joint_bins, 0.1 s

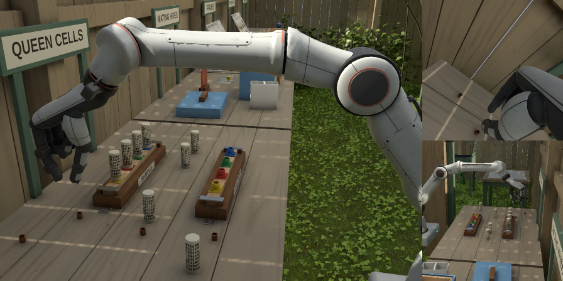R joints -5 30 59 -20 62 -13, 820 72 120, 3 -1 -100, 100 3 3, 5, tips 21 47 176, 22 86 178, 9 62 106, -14 57 94, -30 56 85. Torso joints 301. Camera 365 719 471, 21 -91 -36, -97 -23 0

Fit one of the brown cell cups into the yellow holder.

123 141 114 123 130 134 10 128 128 128 128 128 128 128 128 128 128 128 128 128 128 128 128
